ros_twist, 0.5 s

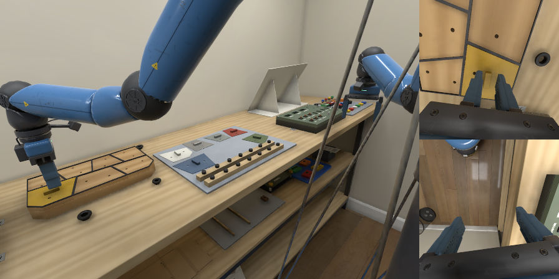R 456 -353 89, 0 0 -100, 74 67 0, 94. L 287 722 75, 0 1 -100, -88 -47 0, 26. Base. Camera -266 372 364, 92 -13 -38, -17 -98 -6

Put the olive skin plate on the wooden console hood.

right_twist: {linear: {x: 0.000, y: 0.000, z: 0.000}, angular: {x: 0.00, y: 0.00, z: 0.00}}
right_gripper: {position: 0.094}
left_twist: {linear: {x: 0.089, y: -0.230, z: 0.004}, angular: {x: 0.00, y: -0.01, z: -0.46}}
left_gripper: {position: 0.030}
cmd_vel: {linear: {x: 0.000, y: 0.000}, angular: {z: 0.000}}
